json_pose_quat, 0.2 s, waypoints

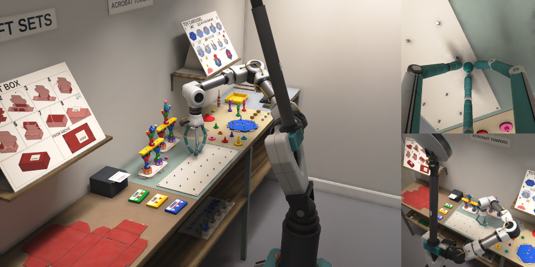R 569 -162 20, -1 0 -100, 50 -87 0, 26, tips 0 -19 200, 16 10 200, -17 10 199. Camera -228 1682 1002, 35 -84 -40, -92 -39 0
{"arm": {"position": [0.569, -0.162, 0.020], "rotation": [0.001, 0.966, 0.260, -0.003], "gripper": 0.026, "thumb": [0.000, -0.019, 0.200], "index": [0.016, 0.010, 0.200], "middle": [-0.017, 0.010, 0.199]}}

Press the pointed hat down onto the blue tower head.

{"arm": {"position": [0.569, -0.162, 0.011], "rotation": [0.001, 0.966, 0.260, -0.002], "thumb": [0.000, -0.020, 0.200]}}
